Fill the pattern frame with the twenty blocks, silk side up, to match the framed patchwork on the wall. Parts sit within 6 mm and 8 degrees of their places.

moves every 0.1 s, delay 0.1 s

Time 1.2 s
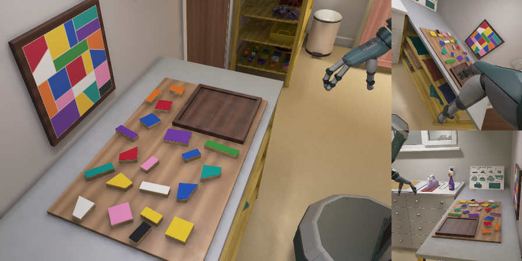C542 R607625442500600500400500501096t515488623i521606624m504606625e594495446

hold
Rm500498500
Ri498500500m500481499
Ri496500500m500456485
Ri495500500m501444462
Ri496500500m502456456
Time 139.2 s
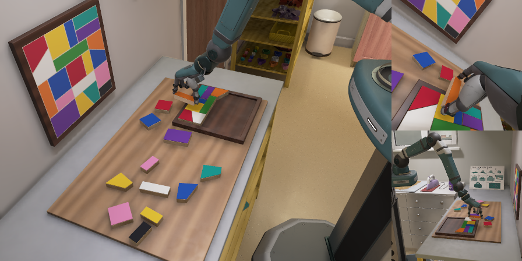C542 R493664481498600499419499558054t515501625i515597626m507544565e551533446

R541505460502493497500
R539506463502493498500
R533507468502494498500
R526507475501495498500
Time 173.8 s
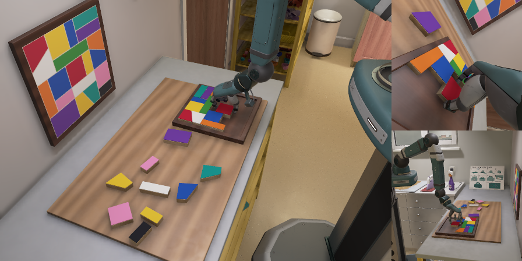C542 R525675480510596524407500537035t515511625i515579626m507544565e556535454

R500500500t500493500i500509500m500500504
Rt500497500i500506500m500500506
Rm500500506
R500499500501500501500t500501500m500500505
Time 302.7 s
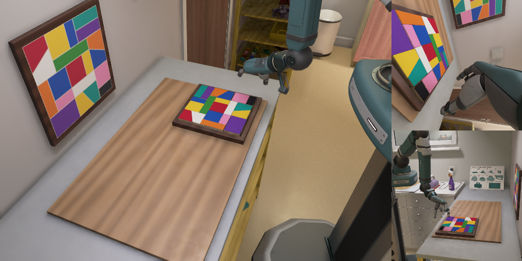C542 R549651495509581557406487533059t515496625i515598626m507543574e572521458

R495490508t500496499
R497495504
hold
hold
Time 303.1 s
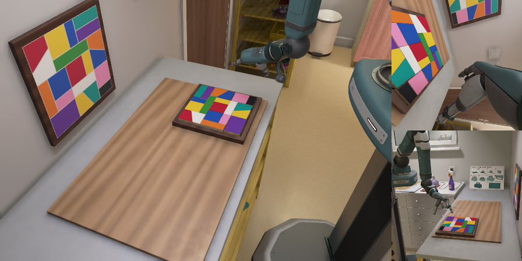C542 R547645498509581557406487533072t515488623i515606624m507543574e575516455

hold
hold
hold
hold
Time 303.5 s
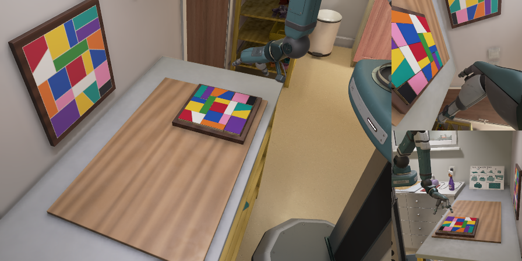C542 R547645498509581557406487533072t515488623i515606624m507543574e575516455

hold
hold
hold
hold
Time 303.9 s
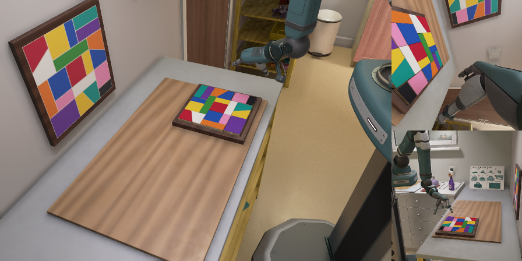C542 R547645498509581557406487533072t515488623i515606624m507543574e575516455

done
